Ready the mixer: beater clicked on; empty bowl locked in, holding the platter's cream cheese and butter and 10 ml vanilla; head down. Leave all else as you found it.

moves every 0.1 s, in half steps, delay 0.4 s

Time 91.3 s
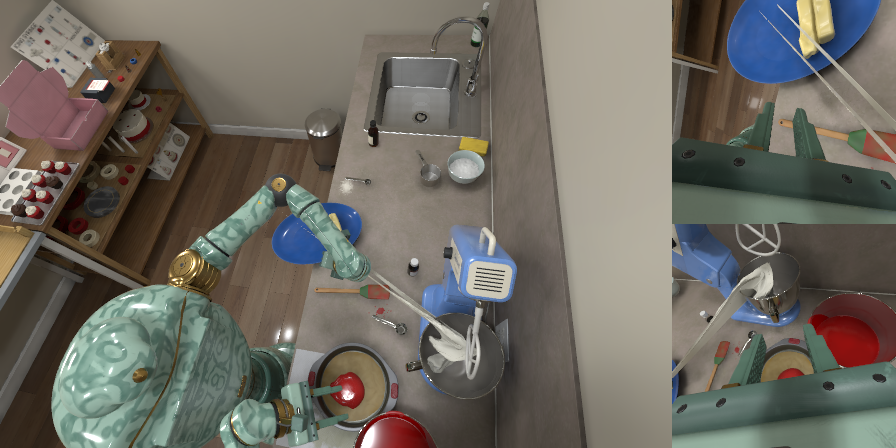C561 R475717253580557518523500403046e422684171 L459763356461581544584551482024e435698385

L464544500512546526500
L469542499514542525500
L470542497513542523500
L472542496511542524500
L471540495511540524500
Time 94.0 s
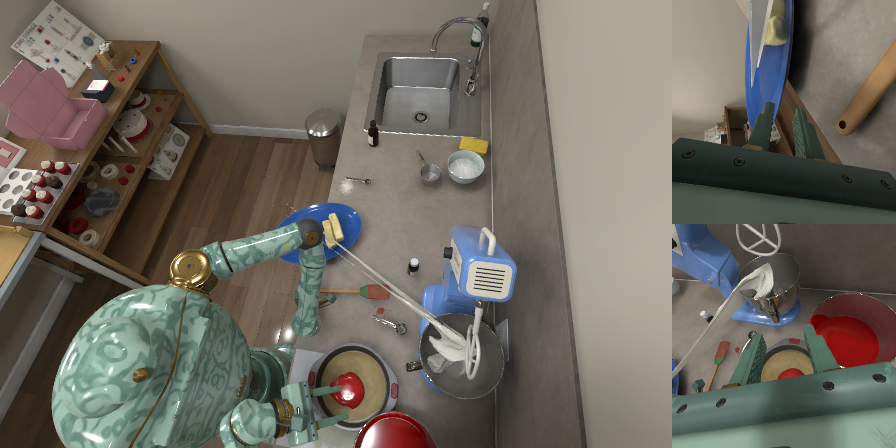C561 R475717253580557518523500403046e422685171 L438793357495544590503590456024e450720361

L490516540
L494514535
L494514532e473516531
L497514530e475514529
L498514527e477512525
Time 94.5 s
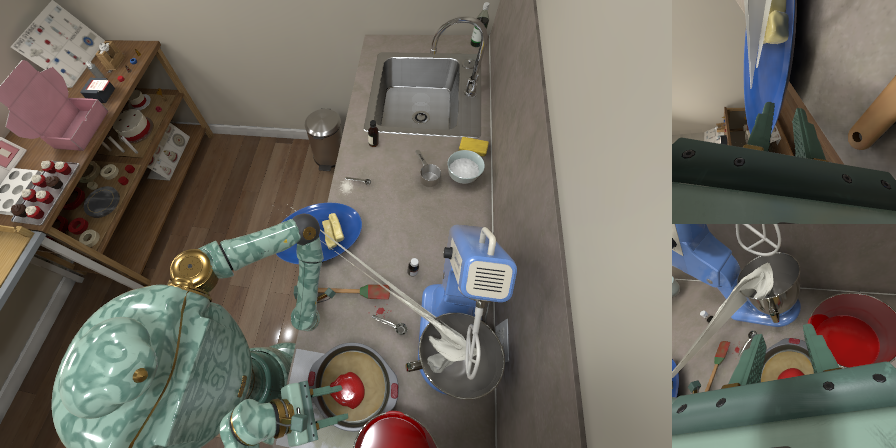C561 R475717253580557519523500403046e422685171 L437796364495545589503589455024e445723369

L498508517e487506515
Le495506504
hold
hold
L498502501504500502492
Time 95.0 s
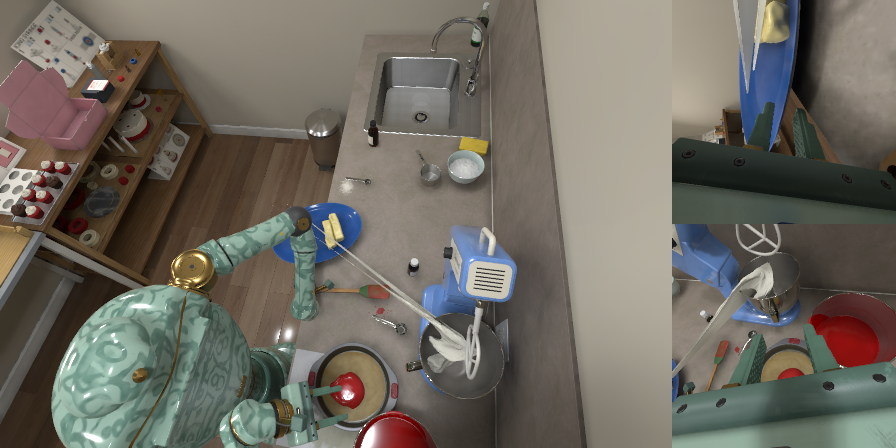C561 R474717253580557519523500403046e422685171 L436799371496546589503589454024e439725376

hold
L500502503504500502493
hold
L500502503504500502497
hold
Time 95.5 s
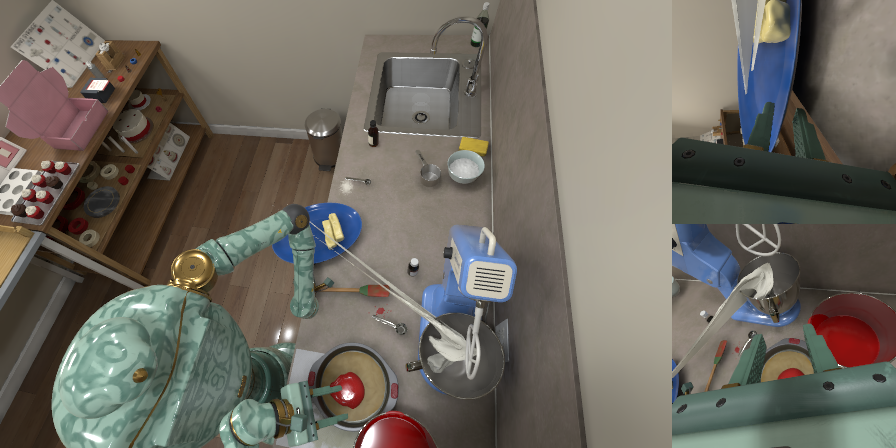C561 R474717253580557519523500403046e422685171 L436799372496546589503589454016e438725377

L500502503506498501497
hold
hold
hold
L499500506503514500500
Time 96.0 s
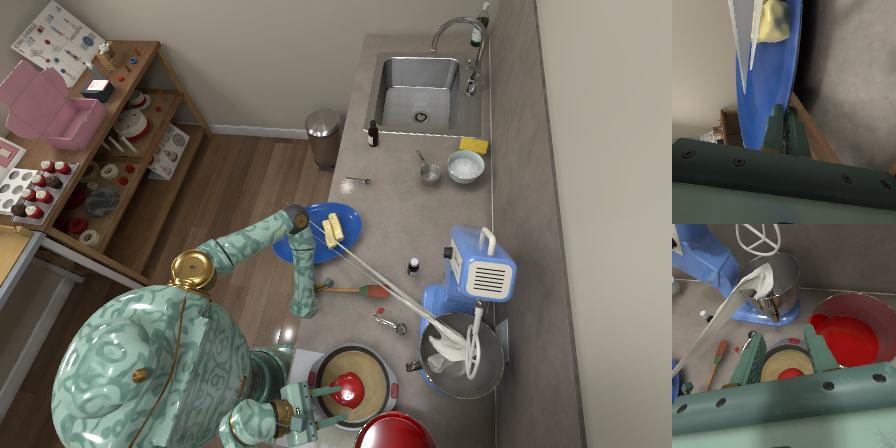C561 R474717253580557519523500403046e422685171 L436799372495547588502589454004e438725377

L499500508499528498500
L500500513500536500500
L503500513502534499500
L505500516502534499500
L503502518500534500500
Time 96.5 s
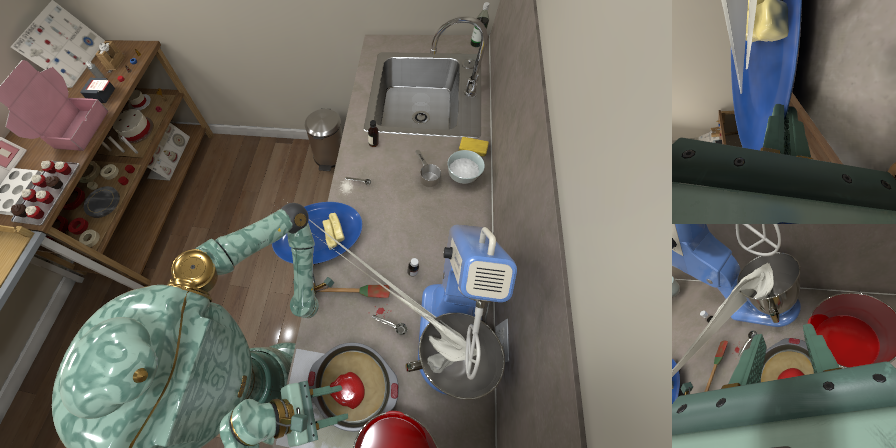C561 R475717253580557519523500403046e422685171 L435800373501548587499587452003e436726380

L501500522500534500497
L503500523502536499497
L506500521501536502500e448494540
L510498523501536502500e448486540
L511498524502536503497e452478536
